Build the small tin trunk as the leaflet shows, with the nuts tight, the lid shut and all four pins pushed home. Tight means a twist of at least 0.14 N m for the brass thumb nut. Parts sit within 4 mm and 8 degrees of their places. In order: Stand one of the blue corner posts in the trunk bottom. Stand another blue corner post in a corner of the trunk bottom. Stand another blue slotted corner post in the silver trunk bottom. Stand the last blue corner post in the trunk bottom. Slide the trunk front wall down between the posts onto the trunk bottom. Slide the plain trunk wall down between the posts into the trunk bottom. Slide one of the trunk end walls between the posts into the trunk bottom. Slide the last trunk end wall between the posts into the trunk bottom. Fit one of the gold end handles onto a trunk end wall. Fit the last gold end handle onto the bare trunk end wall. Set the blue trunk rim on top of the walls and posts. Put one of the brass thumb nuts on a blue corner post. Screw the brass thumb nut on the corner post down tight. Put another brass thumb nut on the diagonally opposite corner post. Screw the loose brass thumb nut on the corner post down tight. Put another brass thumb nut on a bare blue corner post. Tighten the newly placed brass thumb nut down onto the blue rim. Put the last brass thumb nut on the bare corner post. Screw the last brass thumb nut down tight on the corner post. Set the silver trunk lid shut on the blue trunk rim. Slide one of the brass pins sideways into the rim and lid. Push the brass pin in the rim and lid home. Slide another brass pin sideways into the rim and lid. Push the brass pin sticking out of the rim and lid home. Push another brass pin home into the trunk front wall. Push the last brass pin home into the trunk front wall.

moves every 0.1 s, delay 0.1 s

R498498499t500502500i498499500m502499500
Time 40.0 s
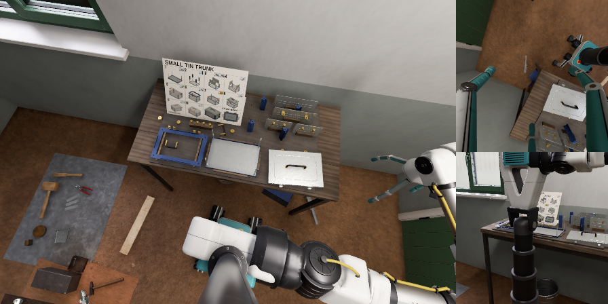C569 R647707301500600500404500528175t500404700i583548700m417548700e642647210

Rt500505500i494497501m506497501
Rt500523505i478488506m522488506
Rt500525506i478488506m522488506
Rt500525504i478487504m522487504
Rt500525502i478487502m522487502
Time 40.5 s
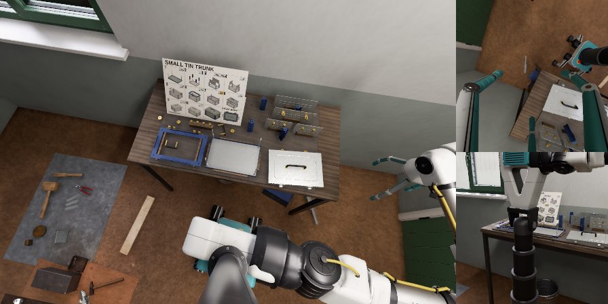C569 R647707301500600500404500528137t500425704i564538705m436538705e642647210

Rt500525501i478487501m522487501
Rt500525500i479488500m521488500
Rt500518498i485491498m515491498
Rt500512497i490494497m510494497
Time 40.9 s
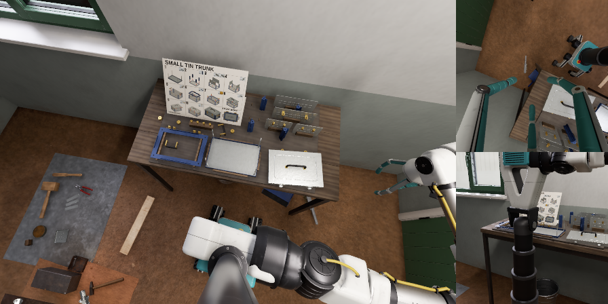C569 R647707301500600500404500528073t500457706i537522707m463522707e642647210

Rt500509497i493495497m507495497
Rt500509497i493496497m507496497
Rt500508496i493496496m507496496
Ri494497497m506497497
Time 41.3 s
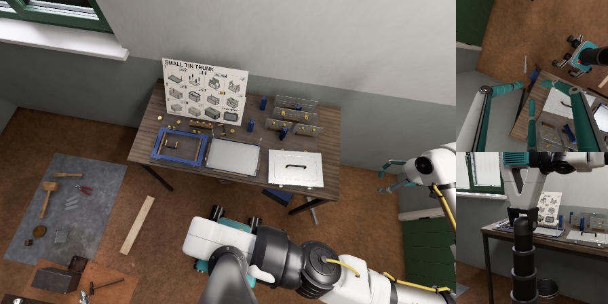C569 R647707301500600500404500528043t500473702i525514703m475514703e642647210

hold
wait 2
R497498499
hold
hold
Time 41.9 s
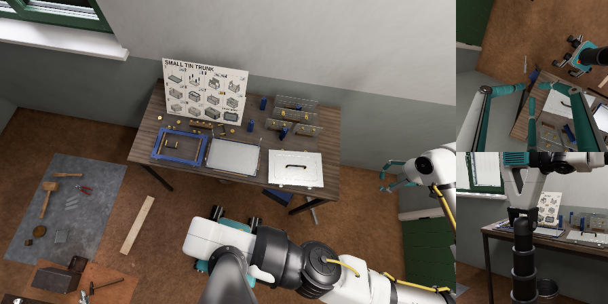C569 R647707301500600500404500528032t500478699i519511700m481511700e642647210

R498498499
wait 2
R498500499
R498507499e499505498
R499517499e499511498
R499525500e498514498
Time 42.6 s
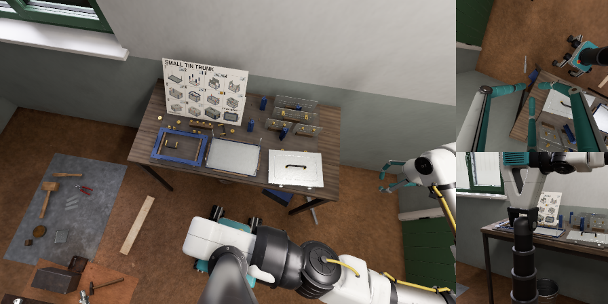C569 R647707301500600500404500528032t500478699i519511700m481511700e642647210

R499521500e499514498
R498518500e499513498
R498514499e499512499
R498514499e498511499
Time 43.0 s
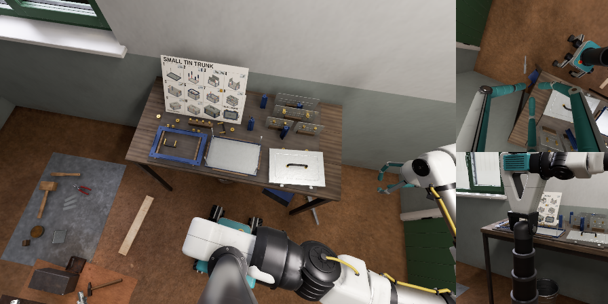C569 R647709300500600500404500528032t500478699i519511700m481511700e642646209

R499517500e499512498
R498516500e498511498
R498510500e499510498
R498503499
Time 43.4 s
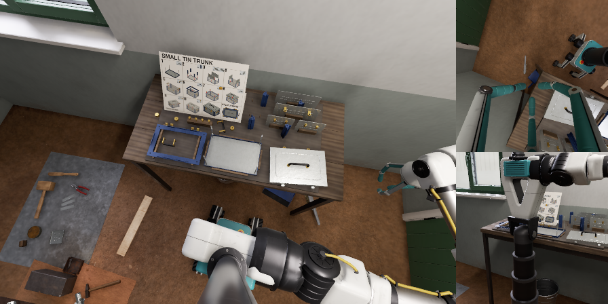C569 R647709299500600500404500528032t500478699i519511700m481511700e641644208

hold
hold
hold
hold
hold
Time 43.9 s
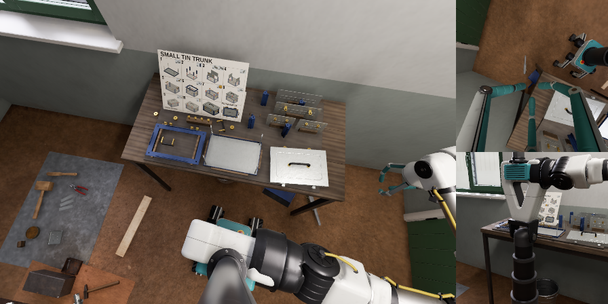C569 R646707298500600500404500528032t500478699i519511700m481511700e641643207

R497500502500501500500
R495504506501502501500
R492508512501503503500
R488512518501505505500
R484516525501507506500
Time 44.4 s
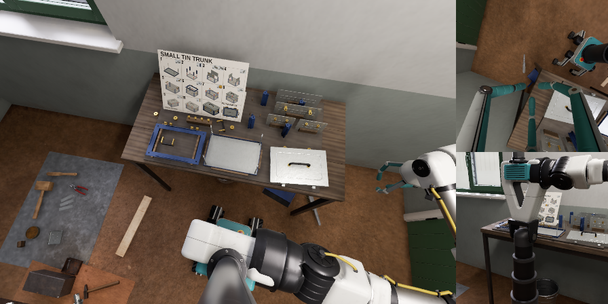C569 R645709301498600501405498531032t500478699i519511700m481511700e642644208

R479519533502508507500
R473520540502508508500e506532535
R467520546501508508500e504534542
R461518552500508507500e503530549
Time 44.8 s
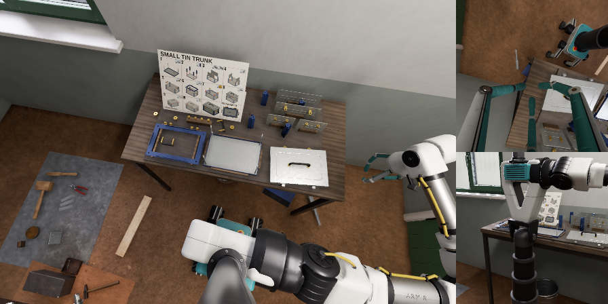C569 R637716313489599503409489540032t500478699i519511700m481511700e644654218

R454516556499508507500e500527556
R448512559498508506500e496524563
R443507561497507504500e492520567
R439503561497506502500e487515572
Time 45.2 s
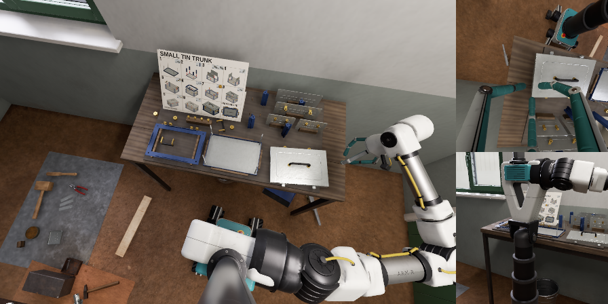C569 R621721332481598502414482548032t500478699i519511700m481511700e644664237

R437499560497506500500e483507573
R436494557498505498500e479499572
R437490553498505495500e476493568
R438487547499504494500e474488563
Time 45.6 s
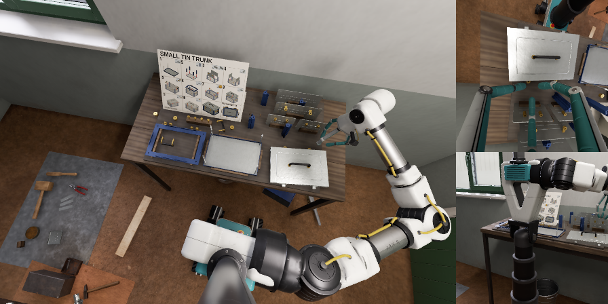C569 R599721353481598499418485555032t500478699i519511700m481511700e638668263

R442486541499504493500e472485558
R447485536500504492500e472482551
R453484530500504492500e472481545
R459485525501504492500e474481538
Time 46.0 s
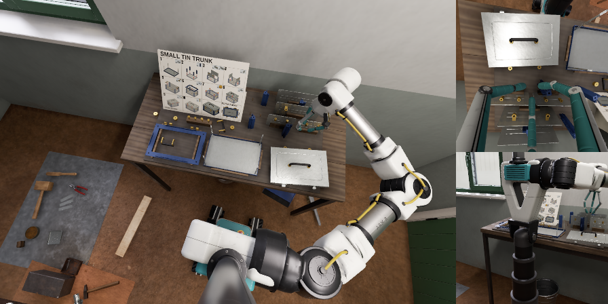C569 R581717367490599498420493559032t500478699i519511700m481511700e628663285

R467486519501503493500e479483528
R474489515502502494500e483486521
R482491510501501496500
R488495505501501497500
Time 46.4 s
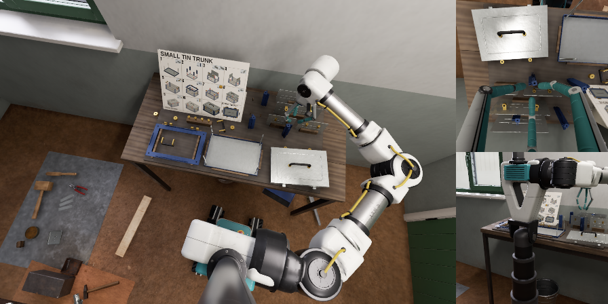C569 R571713374498600499421499562032t500478699i519511700m481511700e620656297

hold
hold
hold
hold
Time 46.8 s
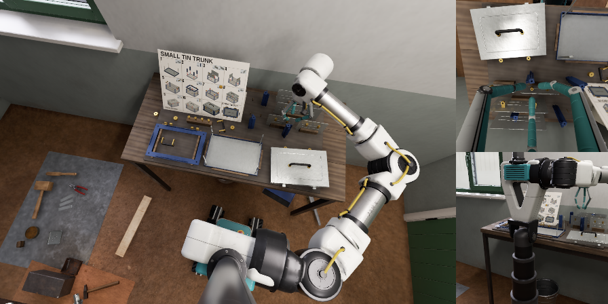C569 R569712375500600500422500562032t500478699i519511700m481511700e618655299

R499508499i498499500m502499500
R499518499t500502500i496497499m504497499
R499530499t500509498i487493496m513493496
R500536500t500501500i497498499m503498499
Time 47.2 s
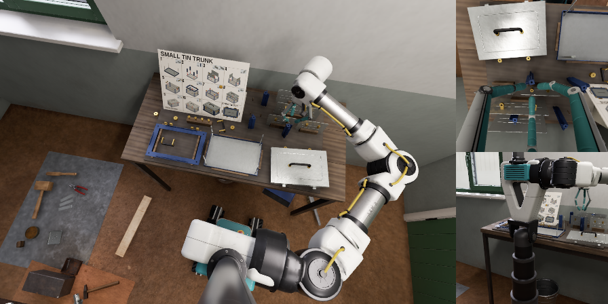C569 R569716375500600500422500562026t500479699i516509699m484509699e618657299

R499538499500500501500t500499501i503502501m497502501
R499535499
R499528499i504502501m496502501
R499520499
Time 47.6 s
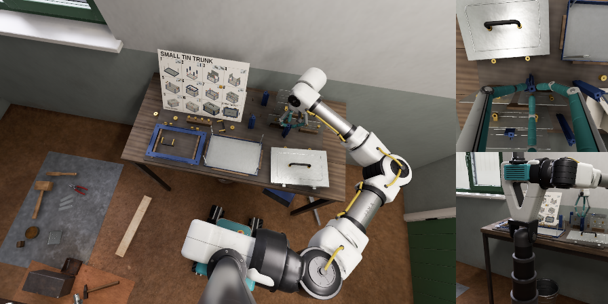C569 R569729375499600500422500562025t500480700i516509699m484509699e618663298

R498511500
hold
hold
hold
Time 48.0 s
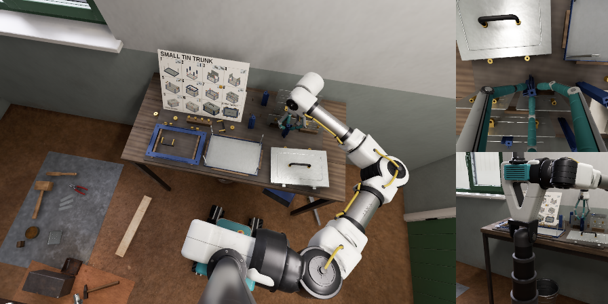C569 R569733375499600500422499562026t500480700i517510699m483510699e618666297

Rt500503500i498499500m502499500
Rt500505500i496498500m504498500
Rt500506500
Rt500506500i496498500m504498500
Rt500502500i496498500m504498500
Rt500503499i498498499m502498499
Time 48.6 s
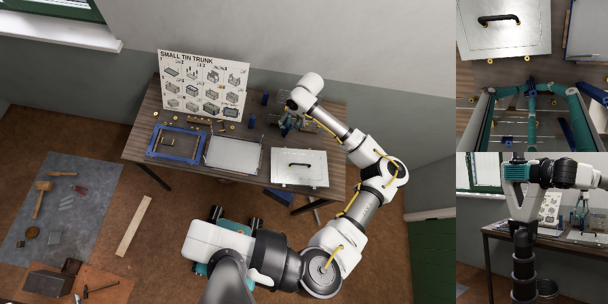C569 R569733375499600500422499562017t500486700i513508700m487508700e618666297

R499499499t500507497i493495497m507495497
Rt500511496i488493495m512493495
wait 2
R499488499t500509497i489492496e502491500
R498477499m511492496
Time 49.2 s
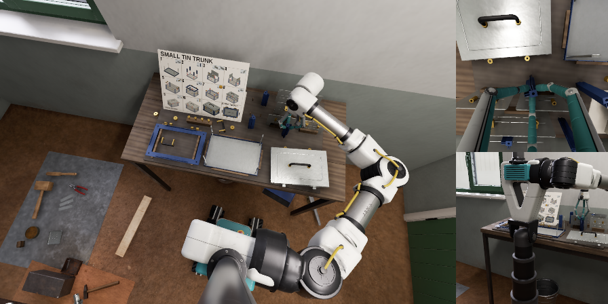C569 R569733375499600500422499562015t500488699i512508699m488508699e618666297

R495468500
R489466499
R477469499500501500500
R464472498499502500500
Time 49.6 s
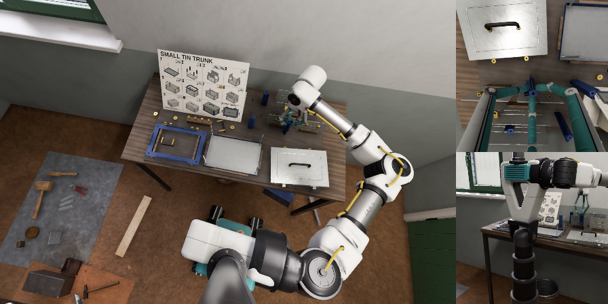C569 R567723375499600500422499562015t500487699i512508699m488508699e618661298

R450475497499503500500
R442476497500504499500
R437477497500506499500
R436477497500507500500e467489526
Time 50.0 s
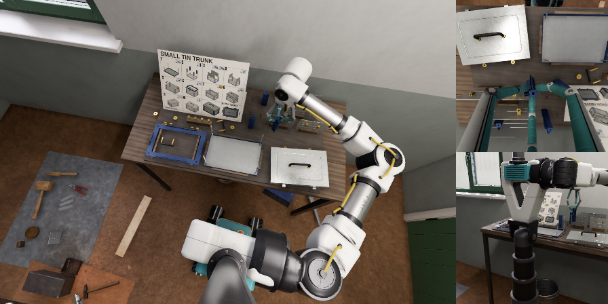C569 R551715374499600500424500565015t500487699i512508699m488508699e611658305

R436476497500507500500e466478525
R437477497500507501500e466470523
R437477497500508500500e463472522
R437477497500508501500e460478521
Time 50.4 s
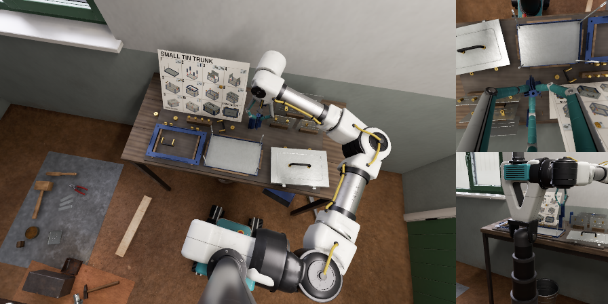C569 R529707373500600500430500572015t500487699i512508699m488508699e600651314

R436477497501508500500
R436477497501507500500
R436477496501507500500
R437478496500506501500
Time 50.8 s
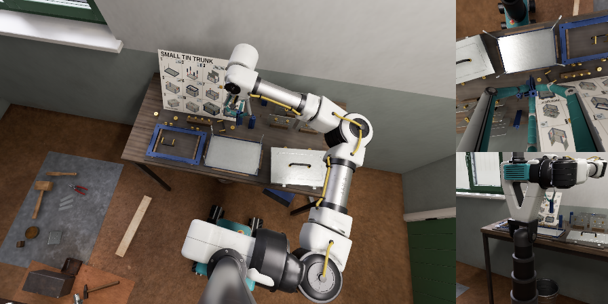C569 R507700372500600500437500578015t500487699i512508699m488508699e585644321

R440482497500506501500
R444487497500505501500
R453498497
R464508498501502500500
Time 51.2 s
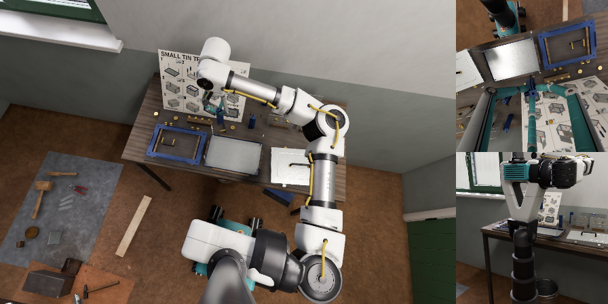C569 R488694371499600500443500582015t500487699i512508699m488508699e568640326

R478515499i490491495
R490516499e493505502
R497511499
hold
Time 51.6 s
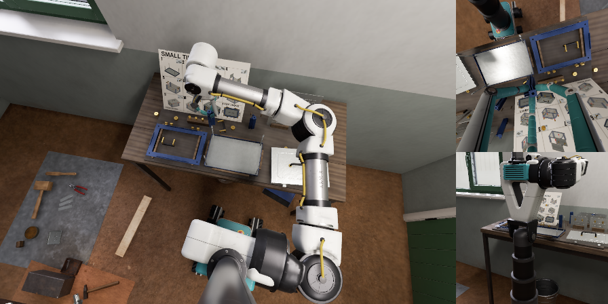C569 R481699371500600500444500583015t500487699i512507699m488508699e560641327

hold
R499499499
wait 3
Ri489493496
hold
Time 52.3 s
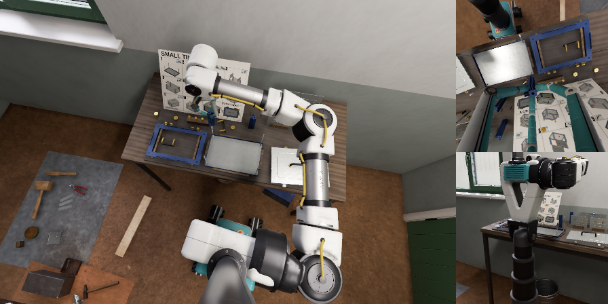C569 R480699371499600501444499583015t500487699i512507699m488507699e561641327

R500500499
hold
hold
hold
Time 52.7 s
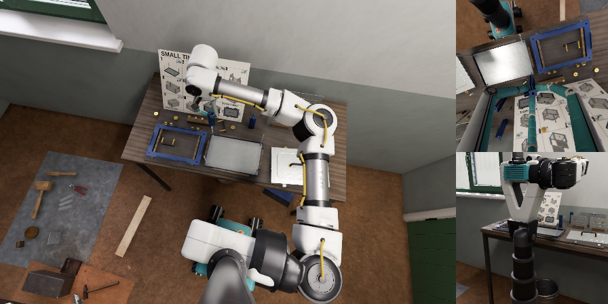C569 R481700371499600501444499583015t500487699i512507699m488507699e561641327

Rt500509497m510491495
hold
R499499498
R499501497500501499500
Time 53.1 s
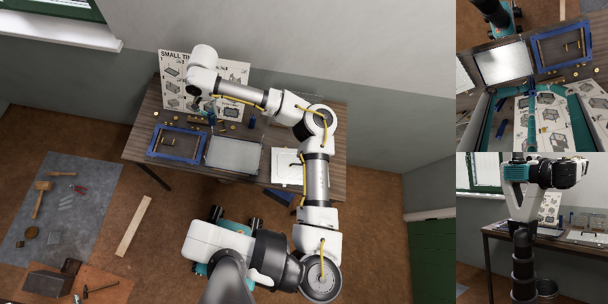C569 R481700371499600500444499583015t500487699i512508699m488506699e561641327

R500503496501502499500i490491496m510495496
R500504497501502499500t500506498i494493497m506499498
R499503498i494492497
R499502499t500507498
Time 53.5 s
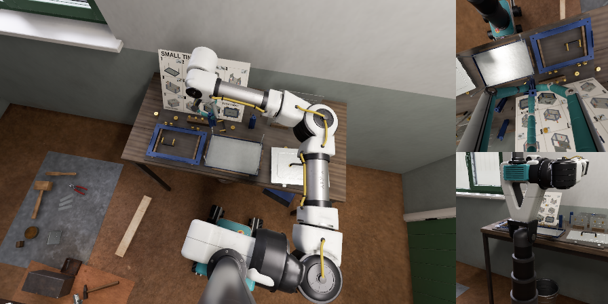C569 R481701370500600501445499584015t500487699i513508699m488506698e561641327

R498502499
R499503499
R499504499
R499505499
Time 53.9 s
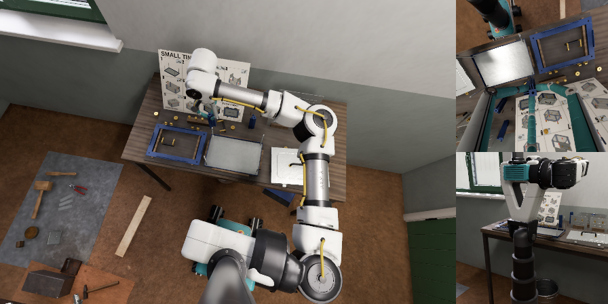C569 R481702370500600501446499584015t500487699i513507699m489506698e561642327

R499499499
Rt500508498i491492497m506497499
hold
Ri491492496
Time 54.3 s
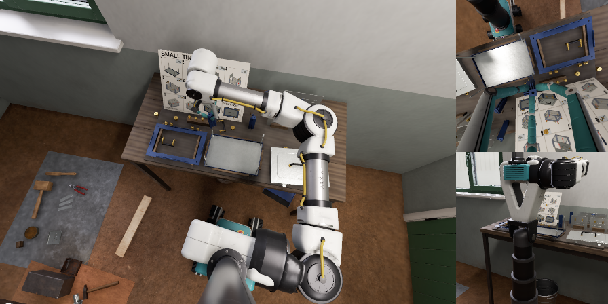C569 R481702370500600501446499584015t500487699i513507699m489506698e561642327

hold
hold
R499495499
R499492499
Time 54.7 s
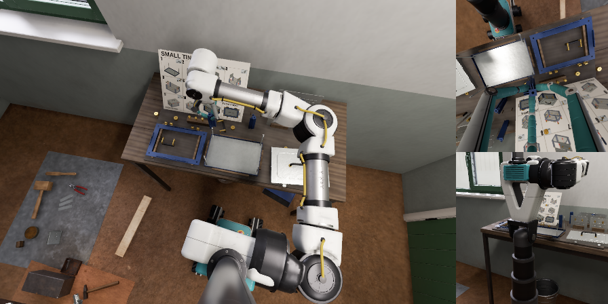C569 R481702370500600501446499584015t500487700i513507699m489506699e561642327

R499492499
R498495499t500509497i490491496m506497498
hold
Rm507496497
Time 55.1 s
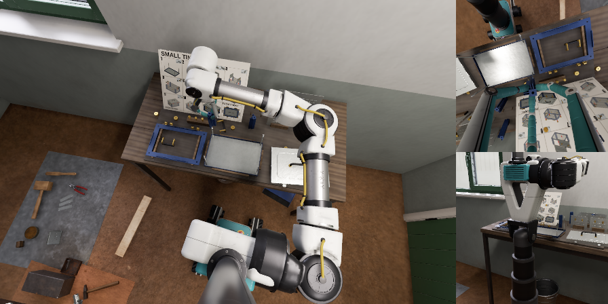C569 R481700370500600501446499584014t500487700i513507699m489506699e561641327

R499499499i489490495
hold
hold
R499499501499497501500
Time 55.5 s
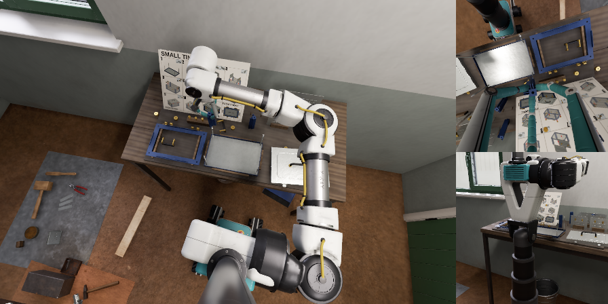C569 R481700370500600501446499584014t500487700i513507699m490506698e561641327

R499500503496492502500t501510497
R499500504495490502500
R499501502
R499501500
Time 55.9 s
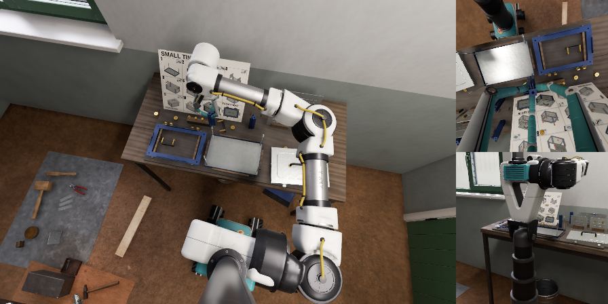C569 R481700371498600497439501579014t500487700i513507699m490506698e560642327

R499502499
R499502499
R499502499
R499502499
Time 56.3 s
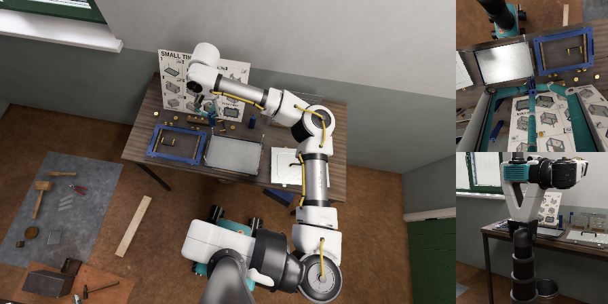C569 R481701371498600496438502578014t500487700i513507699m490506698e560643327

R499503499
R499504499t501510497m505497498
R499506499
R499499499
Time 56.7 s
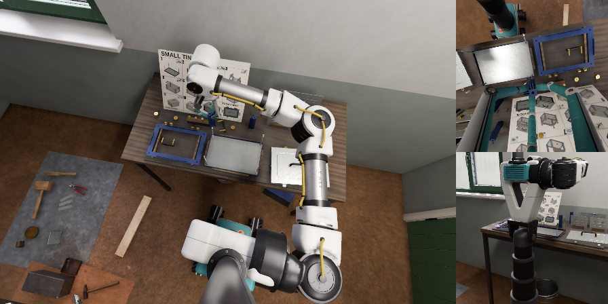C569 R481702371498600497438501578014t500487699i513507699m489506698e560644327

hold
hold
hold
hold
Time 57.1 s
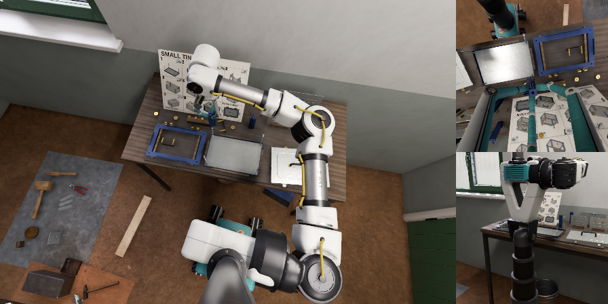C569 R481702371498600496438502578014t500487700i513507699m489506698e560644327

hold
R499495499
R499492499
R499492499
hold
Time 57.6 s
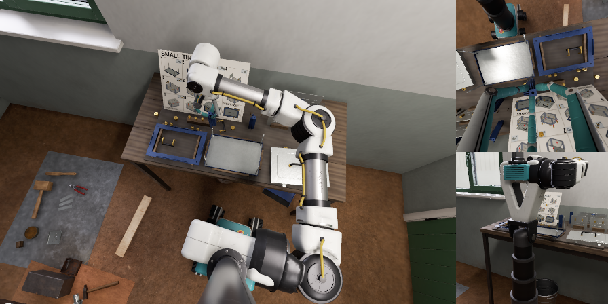C569 R481701371498600497438501578014t500487700i513507699m489506698e560643327

hold
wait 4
R499499500499499501500
R499500500497499502500
R499501500496499502500
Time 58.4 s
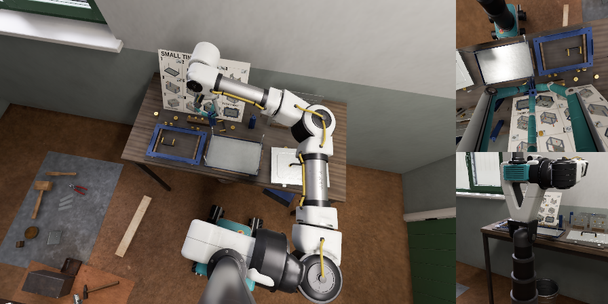C569 R481700371498600496438502578014t500487700i513507699m489506698e560643327

R499502500
R499502499t501510496i489490495m504497499
R499502499
R499503499
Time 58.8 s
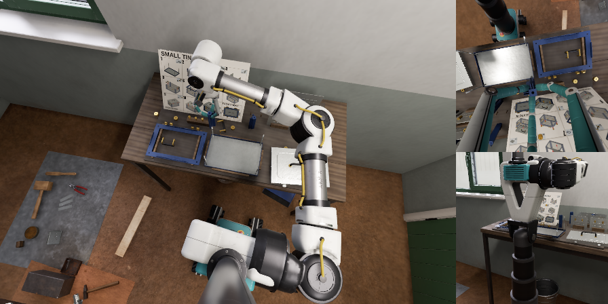C569 R481701371496600493437503578014t500487699i513507699m489506698e560644327

R499504499
R499505499
R499505499
R499499499
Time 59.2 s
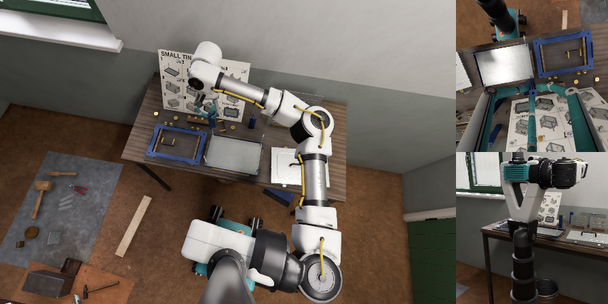C569 R481702371496600493437503578014t500487699i513507699m489506699e560645327

hold
hold
hold
hold
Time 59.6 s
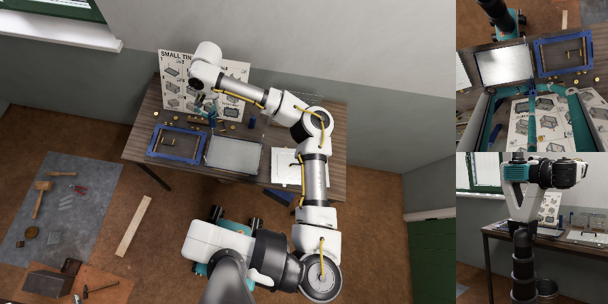C569 R481702371496600493437503578014t500487699i513507699m489507699e560645327

hold
R499495499
R499492499
R499492499
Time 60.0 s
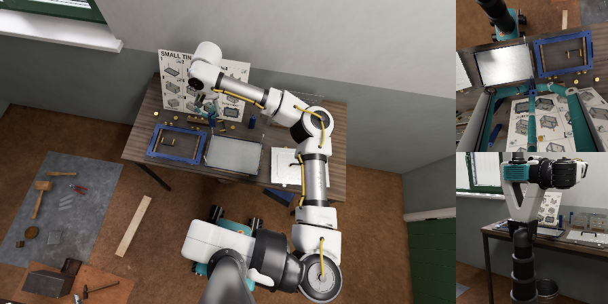C569 R481702371496600493437503578014t500487699i513507699m489507699e560645327

R499495499
hold
hold
hold
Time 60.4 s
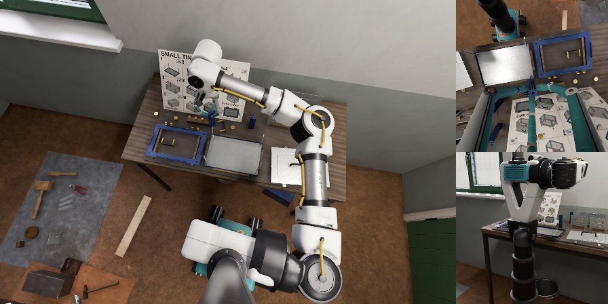C569 R481700371496600493437503578014t500487699i513507699m489507699e560644327

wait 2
R499499499501499500500
R499500498503498501500
R499501497504498501500
R499502498
R499502498i489489495m506497498
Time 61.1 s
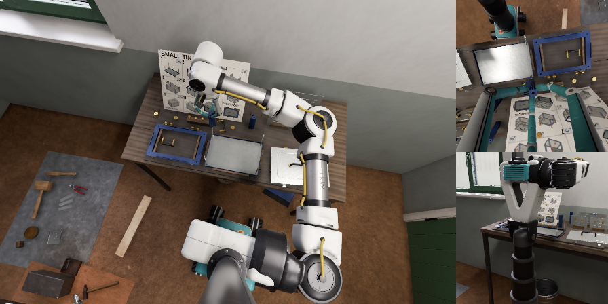C569 R481701371495600496435500576014t500487699i513507699m489507699e562644327

R499502499
R499502499
R499503499
R499504499
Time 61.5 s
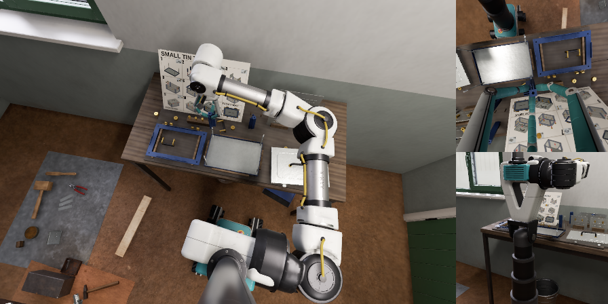C569 R481702371495600496435500576014t500487699i513507699m489507699e562645327

R499506499
R499506500
R499506500
R499506499
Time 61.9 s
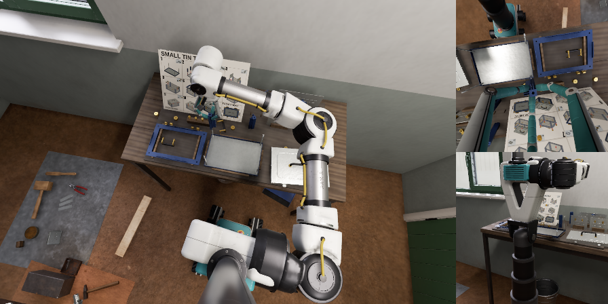C569 R481704371495600496435500576014t500487699i513507699m489507699e562646327

R498506499
R498506499
R498505499
R499504499
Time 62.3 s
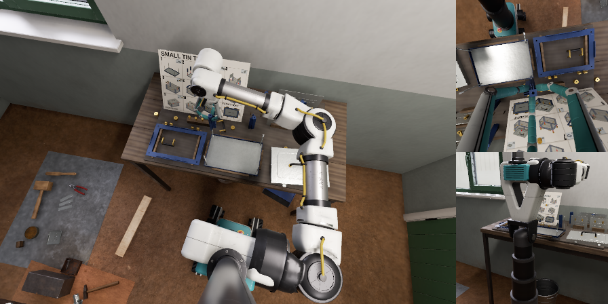C569 R481706371495600496435500576014t500487699i513507699m489507699e562647327

R499502499
hold
Rt501509498
hold
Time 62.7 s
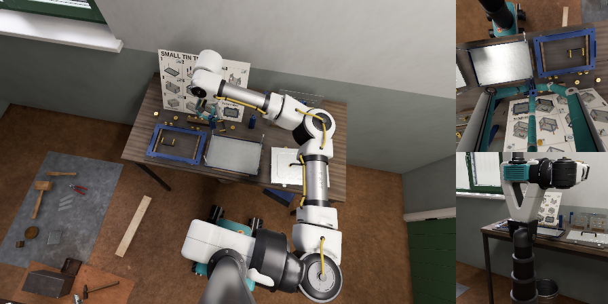C569 R481707371495600496435500576014t500487699i513507699m489507699e563648327

hold
R499508499
R499518499
R499530499
